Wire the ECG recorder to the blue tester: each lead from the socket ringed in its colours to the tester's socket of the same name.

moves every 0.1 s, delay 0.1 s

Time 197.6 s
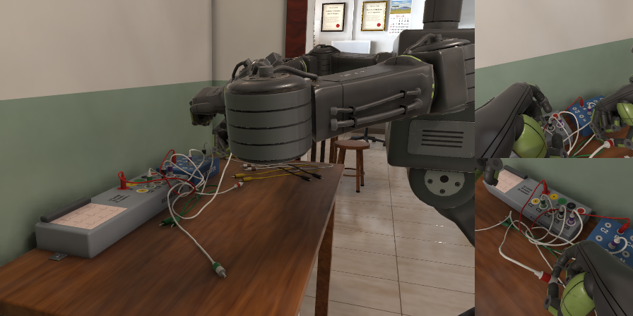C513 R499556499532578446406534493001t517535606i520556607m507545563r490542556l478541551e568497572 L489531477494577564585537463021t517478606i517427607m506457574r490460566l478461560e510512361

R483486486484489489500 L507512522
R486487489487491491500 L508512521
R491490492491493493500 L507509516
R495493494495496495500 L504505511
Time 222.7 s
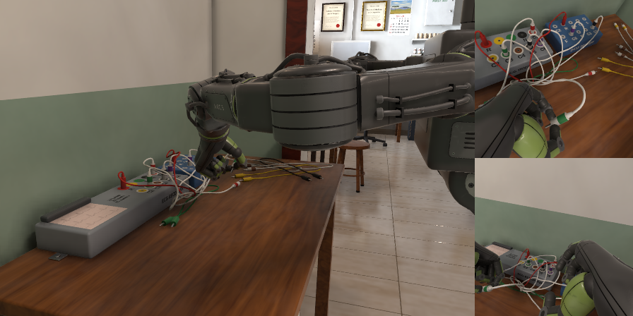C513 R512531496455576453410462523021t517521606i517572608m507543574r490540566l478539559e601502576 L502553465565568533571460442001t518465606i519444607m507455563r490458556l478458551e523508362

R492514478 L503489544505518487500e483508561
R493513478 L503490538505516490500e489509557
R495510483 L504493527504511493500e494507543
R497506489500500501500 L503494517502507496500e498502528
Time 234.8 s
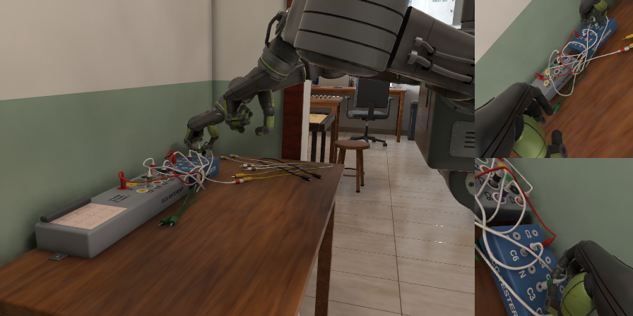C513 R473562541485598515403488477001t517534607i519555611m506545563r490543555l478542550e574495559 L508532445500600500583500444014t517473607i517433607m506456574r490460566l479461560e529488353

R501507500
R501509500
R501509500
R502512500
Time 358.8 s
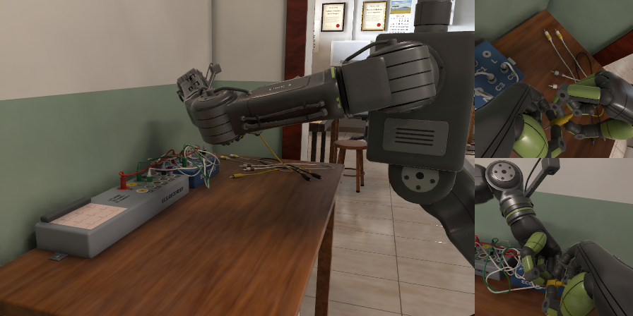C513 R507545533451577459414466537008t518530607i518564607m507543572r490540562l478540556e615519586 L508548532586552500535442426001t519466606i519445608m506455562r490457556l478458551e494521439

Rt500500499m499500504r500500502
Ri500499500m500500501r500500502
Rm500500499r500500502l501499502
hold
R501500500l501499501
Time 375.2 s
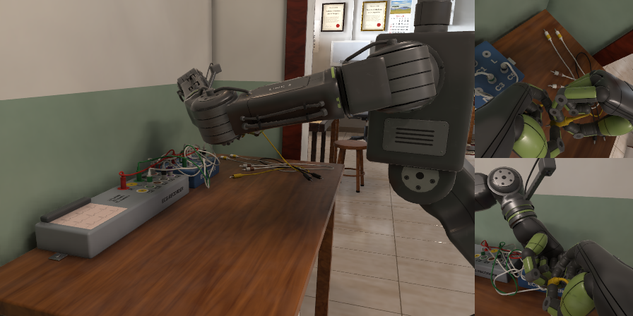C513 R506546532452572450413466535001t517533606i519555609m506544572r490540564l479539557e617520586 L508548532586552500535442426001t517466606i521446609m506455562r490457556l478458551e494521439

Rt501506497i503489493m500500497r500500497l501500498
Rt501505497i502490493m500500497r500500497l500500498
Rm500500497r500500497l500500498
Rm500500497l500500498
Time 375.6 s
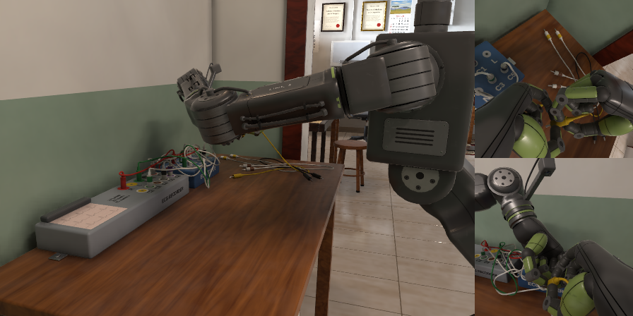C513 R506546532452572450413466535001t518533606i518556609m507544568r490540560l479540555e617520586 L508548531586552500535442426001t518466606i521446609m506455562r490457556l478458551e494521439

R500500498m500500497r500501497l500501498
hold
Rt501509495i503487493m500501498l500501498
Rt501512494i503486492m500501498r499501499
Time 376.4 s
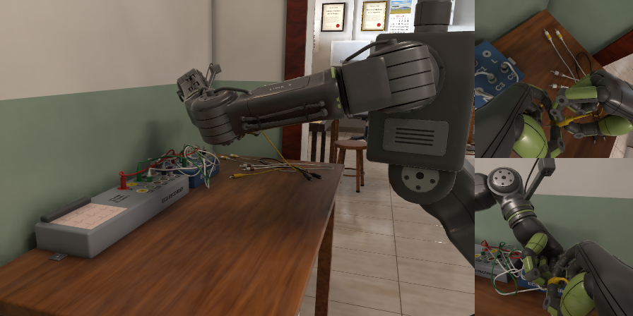C513 R506546532452572450413466535001t518534607i519555609m507545563r490542556l478542551e617520586 L508548531586552500535442426001t518467607i521446609m506455562r490457556l478458551e494521439

Ri505478484 Lt500503501i500497500
Lt500505500i500496499
Ri505479484 Lt499509499i499488499m500501504r500501504l500501501
Rt502516491i504482488m500501499r500501499l500500499 Li498490499m500502507l500502505
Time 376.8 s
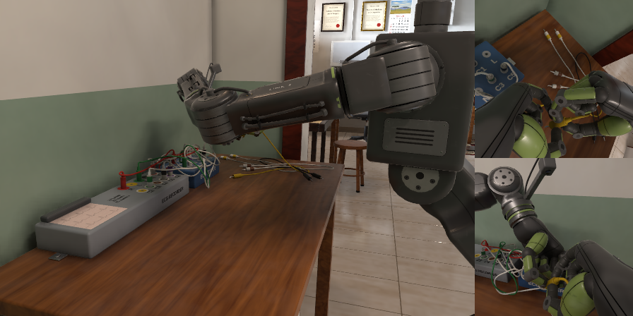C513 R506546532452572450413466535001t517534607i518555610m507545563r490543556l478542551e617520586 L508548532586552500535442426007t518471607i522442608m506455562r490457556l478458551e494521439

Rt501511494i503486491 Lt500501500i497494500m500501508r500502507l500501504
Rt501510494i503487492 Lt500497500i497499500m500501507l500501503
Lm500500505r500500503l500500502
Lr500500502
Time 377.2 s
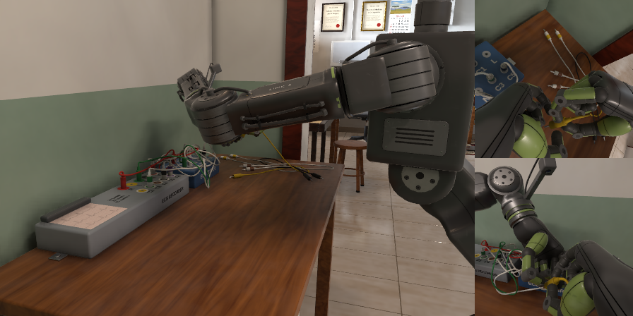C513 R506546532452572450413466535002t517533607i518555610m507546562r490543555l478542550e617520586 L508548532586552500535442426013t517474607i518433608m506457572r490459563l478460556e494521439

L499499498r500500502l501500502
L496498498m500500501
L490495496500500501500l501500502
L485491493500500502500r500501501
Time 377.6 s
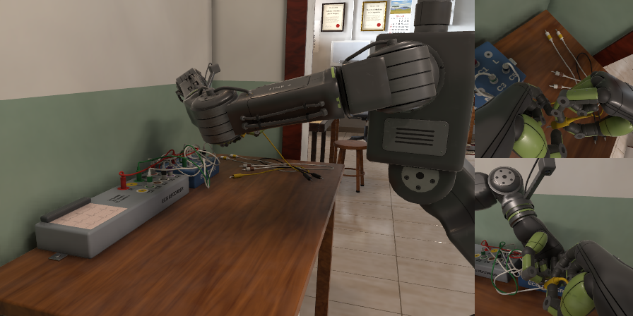C513 R506546532452572450413466535002t517533607i518555610m507546562r490543555l478542550e617520586 L507547531586552500535442426012t517472606i518433608m506457574r490459565l479460558e494521439

R497497500502499499500 L482488483500500506500
R492496502505497498500 L481486473500500512500
R484493505510495496500 L485484461500499519500l500501501
R476491509515493493500e469467501 L491483452500499525500
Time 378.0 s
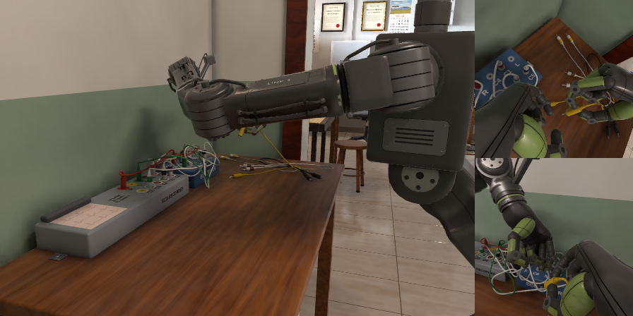C513 R504545533455576453411467531002t517533607i518555610m507546562r490543555l478542550e615518586 L499543523578563500542447427012t517472606i518433608m506457574r490460566l479460559e491518434

R469488512520490491500t501512494i503486491m500499501l500500501e461458498 L495483446499499528500
R465487515524489490500t502514492i504484489e455458492 L497483443499499529500e497488471
R462490516524488490500t502516491i504482488e453464486 L498485442499499530500e501480445
R461494516523488490500t502518489i504480486l501500500 L498486443500500530500e504473441
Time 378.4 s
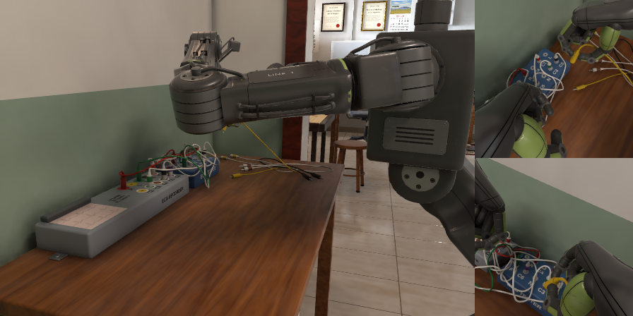C513 R490542540472592473404473508001t518533607i518555610m507545563r490543555l477542551e599503585 L495537500545589500562469428012t517472606i518433608m506457574r490460566l479461560e488512412

R461500516522489491500t502520488i505479484 L499486447499500528500
R461506517521490492500t502521487i505478483 L500488455499500524500
R464512517518492493500 L500491467499500518500
R470517515515493494500e463504474 L500495479499500511500
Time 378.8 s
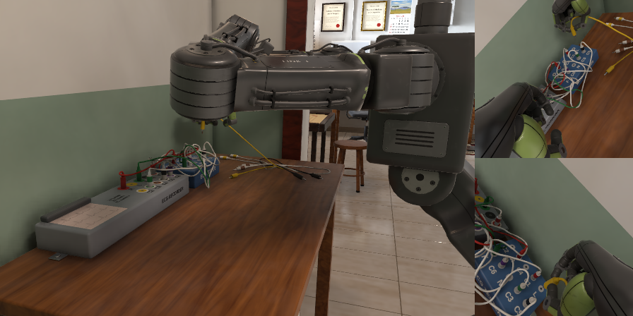C513 R474543548487599500402487485001t518533607i519555610m507545563r490543555l478542550e579496575 L493533479507600501571496429012t517472606i518433608m506457574r490460566l479461560e491503389

R479520511511495496500e475507480 L501497490499500506500
R487522507507497498500e484509486
R495522505504499500500 L502499500
R499519502t502518489i504480486m500501499
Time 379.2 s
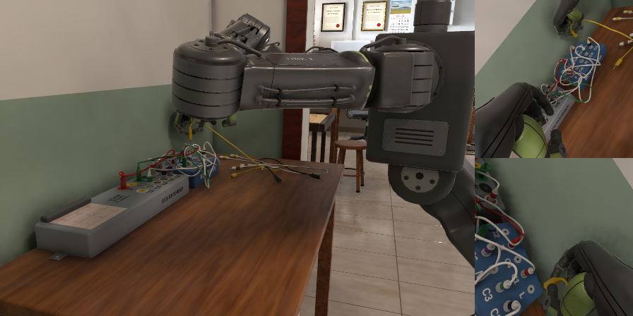C513 R465552552493599513403496477001t517534607i519555610m507545563r490543555l478542550e567498566 L492532475499600500571501429012t517472606i518433608m506457574r490460566l479461560e493502384

R501513501t501514492i503484489
R501508500t501510495i503487492
R501504500
hold
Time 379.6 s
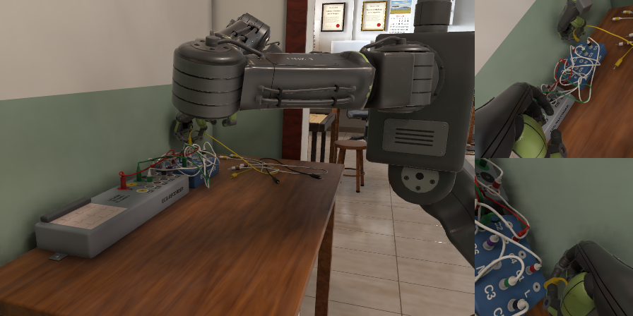C513 R465558553492599513403495478002t518533607i518555610m507546562r490543555l478542550e566501566 L492532475499600500571501429012t517472606i518433608m506457574r490460566l479461560e493502384

hold
hold
R502498500
hold
L502499501
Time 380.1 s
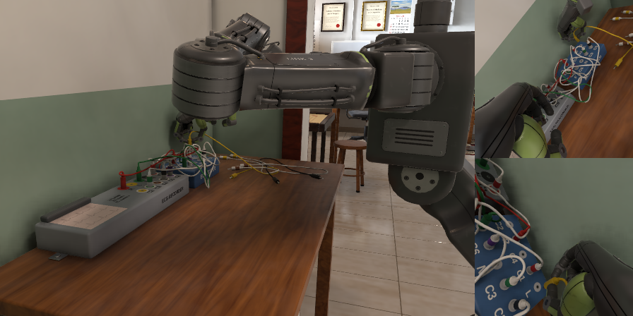C513 R465558553492599513403495478002t518533607i518555610m507546562r490543555l478542550e566502566 L492532475500600500571500429012t517472606i518433608m506457574r490460566l479461560e493502384

hold
hold
hold
R501500500497500500500
R500502501494500500500
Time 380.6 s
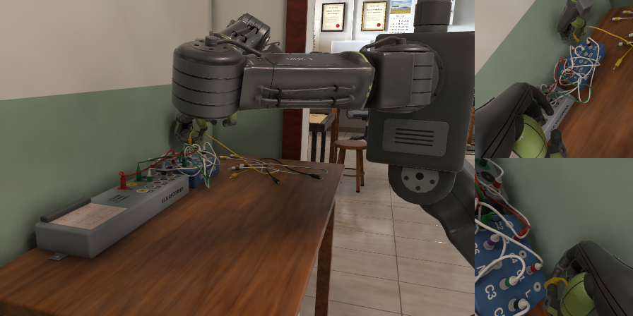C513 R465558553492599513403495478002t518533607i518555610m507546562r490543555l478542550e566502566 L492532475500600500571500429012t517472606i518433608m506457574r490460566l479461560e492502385

R500504502492500500500
R500505502490500500500 L501499501
R500505502491500500500
R500505502494500501500
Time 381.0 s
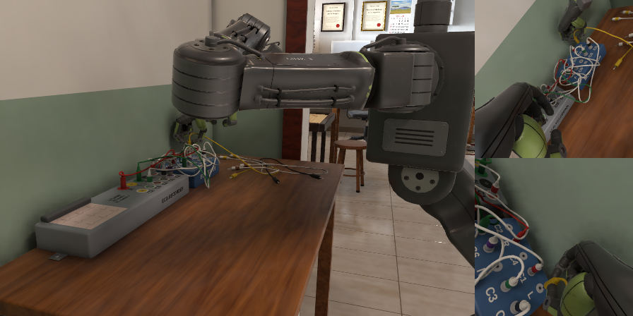C513 R464560553492600502403493478002t518533607i518555610m507546562r490543555l478542550e567506566 L492532475500600500571500429012t517472606i518433608m506457574r490460566l479461560e492502385

R500504500497500501500
R501505500499500500500
R501504500
R502504500t501513493i503485490
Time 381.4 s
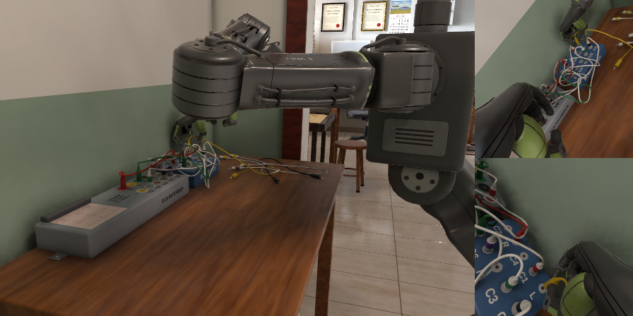C513 R464562553491600496403491479002t518533607i518555610m507546562r490543555l478542550e566509566 L492532475499600500571500429012t517472606i518433608m506457574r490460566l479461560e492502385

R501502500t502515492i504484489m500499501
R501502500t502517490i504482487
Rt502518489i504480485
Rt502520488i505479484
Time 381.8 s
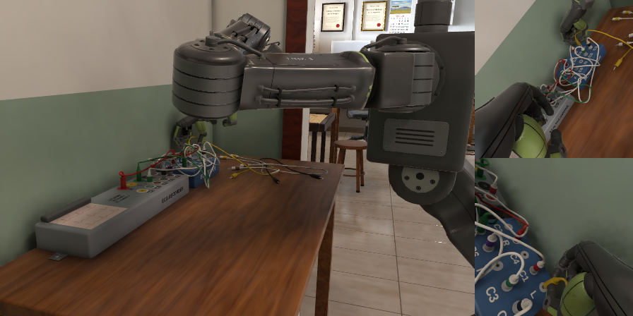C513 R464563553492600496403491479001t518533607i518555610m507545563r490543555l478542550e566509565 L492532475499600500571500429012t517472606i518433608m506457574r490460566l479461560e492502385

Rt502521487i505478483
R501504500
R501507500
R502510499
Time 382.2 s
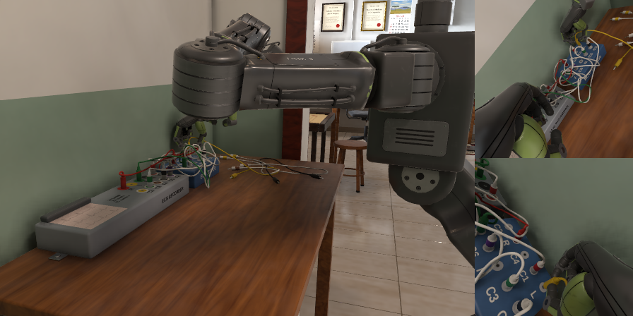C513 R464563553492600496403491479001t518534607i519555610m507545563r490543555l478542550e566509565 L492532475499600500571500429012t517472606i518433608m506457574r490460566l479461560e492502385

R502510500
R501511500
R501514500
R502516500
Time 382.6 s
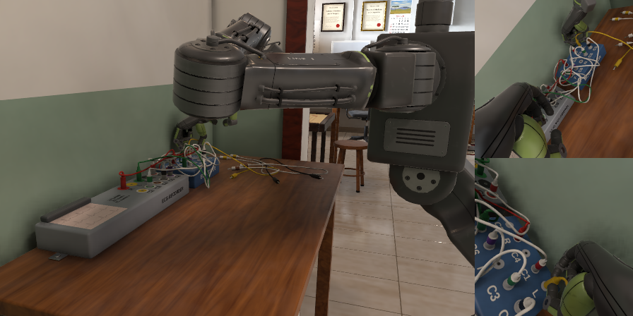C513 R464564553491600496403490479001t518534606i518555610m507545563r490543555l478542550e566511565 L493532475499600500571501429012t517472606i518433608m506457574r490460566l479461560e492502385

R502514500
R502517500
R503519500
hold
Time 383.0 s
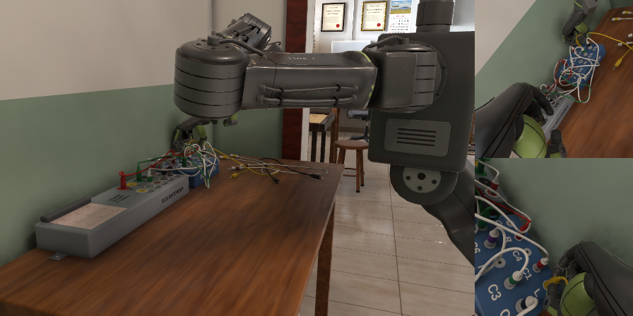C513 R464566553490599496403490479001t518534606i518555610m507545563r490543555l478542550e566512565 L493532475499600500571501429012t517472606i518433608m506457574r490460566l479461560e492502385

R502519500
hold
hold
R500501500t502518493i504480489r500499501l500500501
